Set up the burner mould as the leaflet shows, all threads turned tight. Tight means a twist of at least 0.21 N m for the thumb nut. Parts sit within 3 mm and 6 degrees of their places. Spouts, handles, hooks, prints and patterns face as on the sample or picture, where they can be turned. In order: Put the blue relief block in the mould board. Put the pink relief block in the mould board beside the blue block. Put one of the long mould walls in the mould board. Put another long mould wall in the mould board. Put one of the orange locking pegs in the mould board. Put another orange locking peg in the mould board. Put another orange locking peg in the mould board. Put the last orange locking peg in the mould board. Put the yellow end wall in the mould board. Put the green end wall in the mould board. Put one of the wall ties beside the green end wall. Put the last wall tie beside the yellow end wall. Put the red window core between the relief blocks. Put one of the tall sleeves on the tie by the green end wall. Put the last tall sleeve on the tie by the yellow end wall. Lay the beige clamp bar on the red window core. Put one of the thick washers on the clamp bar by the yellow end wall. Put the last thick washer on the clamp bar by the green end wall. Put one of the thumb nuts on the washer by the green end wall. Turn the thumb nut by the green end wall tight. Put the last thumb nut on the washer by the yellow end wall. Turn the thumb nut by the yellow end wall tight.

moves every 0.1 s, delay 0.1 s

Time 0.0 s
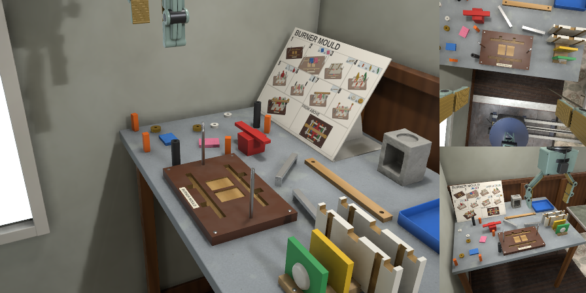C527 R476540439500600500542500409176e389393389

hold
B500505500
B500517500
B500532500
B499541500
B499538500
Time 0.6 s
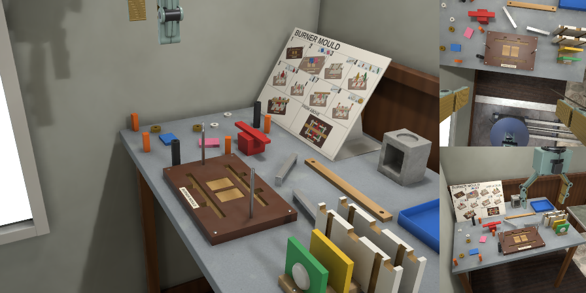C527 R473540446500600501542501409176e386393394

B500526500
hold
hold
hold
hold
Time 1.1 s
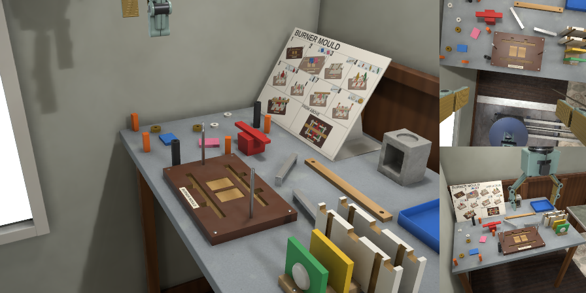C527 R469540454500600500542500409176e381393405

hold
hold
hold
R500503500e500503500
R500510500e500510500
R500519500e500518500
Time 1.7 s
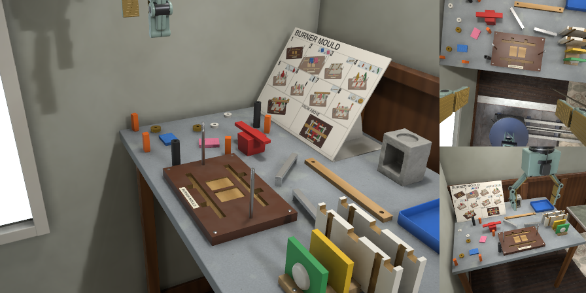C527 R469540454500600500542500409176e381394404

R500525500e501523501
R500527500e502524501
R500525500e501523501
R500523500e500522500
R500521500e499521500
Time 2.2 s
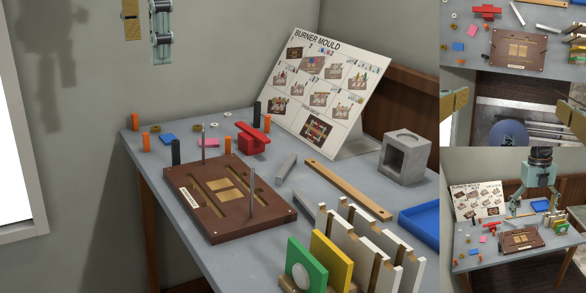C527 R469553454500600500542500409176e382405405

R500520500e499521500
R500520500e499521500
R499518500e498520499
R500514500e497518498
hold
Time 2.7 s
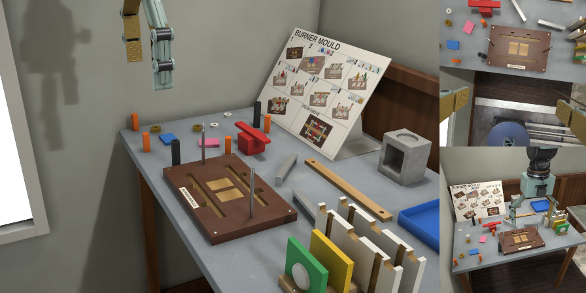C527 R469564454500600500542500409176e382416405

hold
hold
hold
hold
R499506508500500500460
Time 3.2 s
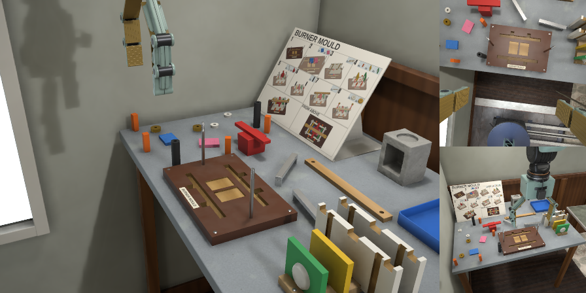C527 R469565454500600500542500409176e381418404

R499513519500500500460
R499522533500500500460
R498527543500499500460
R498531548500499500460
R497532550500499500460
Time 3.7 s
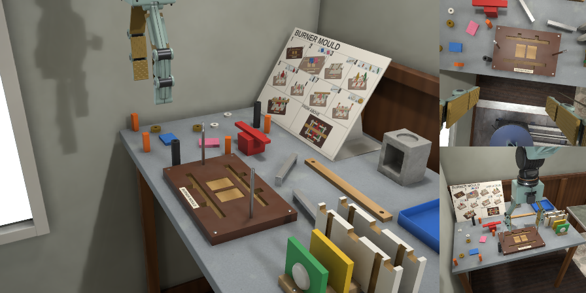C527 R468573466500600500543500409136e385424413

R497531549501499499460
R498531549502499499471
R498532549
R498532549
R498532550
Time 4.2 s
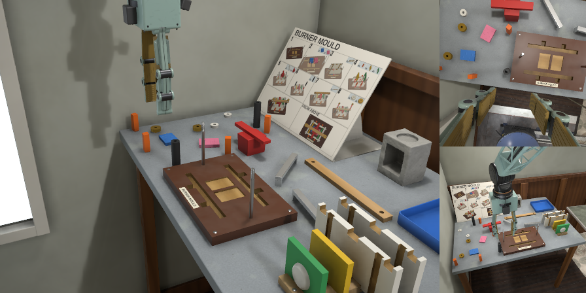C527 R467589492499600499544499410078e392438432

R498532550502499499500
R498532549
R498532548
R498533548502499499500
R499535548
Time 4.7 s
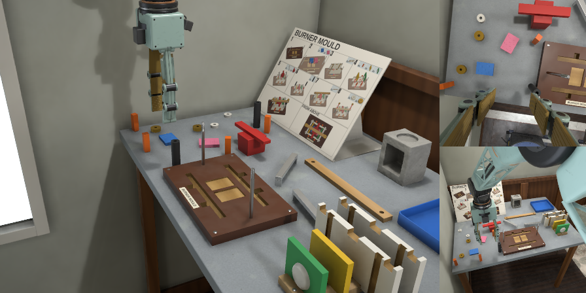C527 R466606518499600498545499411078e396456450

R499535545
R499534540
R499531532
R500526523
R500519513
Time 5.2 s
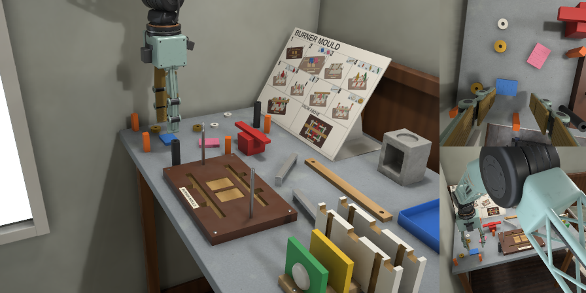C527 R465623539499600498545499411078e399477466

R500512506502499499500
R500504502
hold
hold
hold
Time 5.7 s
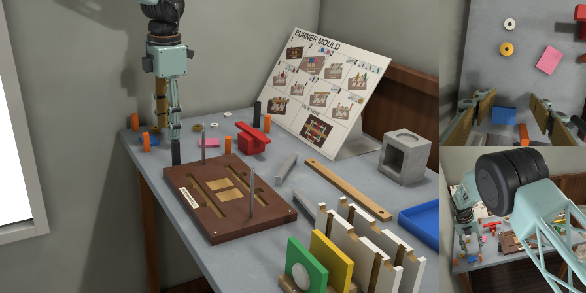C527 R465629543500600499546500411078e399482469

hold
R500495500500503500484
R500489500500507500500
R500481500500512500500
R499477499500517500500
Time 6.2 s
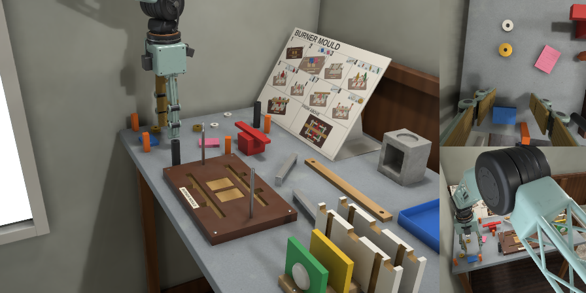C527 R465627543500600500542500409078e399480468

R497476499500519500500
R496478499500519500500
R496480499500519500500
R495480498499519501500
R493482498499519501500
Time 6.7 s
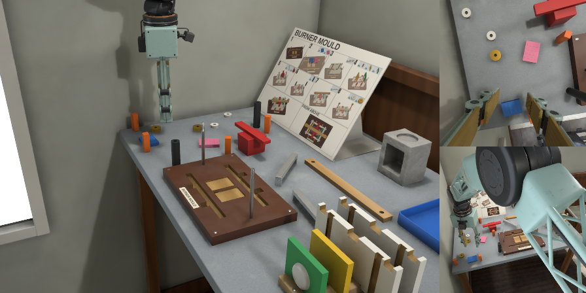C527 R464615543501600501510500400062e396472465

R491483499500519500500
R488486497500518500500
R486490496500518501500
R484495496500519501500
R484500497499519500500
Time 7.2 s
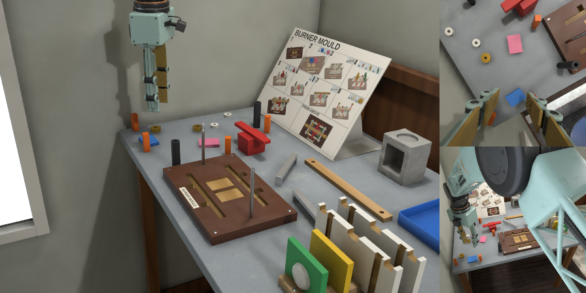C527 R459607541500600501476501403062e391465463

R487508498499519500500
R490514498499519501500
R494518498500519501500
R495520499500519500500
R496521499500519500500
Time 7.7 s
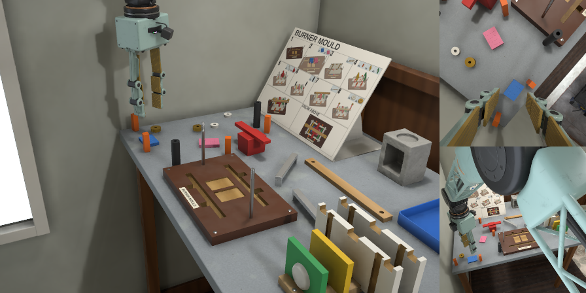C527 R452612540500600500443500418062e389463464

R498522500500518500500
R499522499500517500500
R499521500500516500500
R499518500501514500500
R500516500501511500500
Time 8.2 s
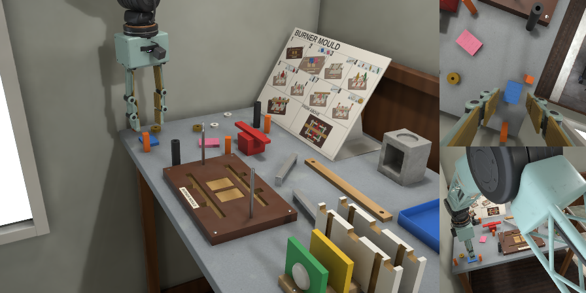C527 R451623540500600499420500440062e391469467

R500511499500507500500
R500507500500504500500
R500503500500502500500
hold
hold
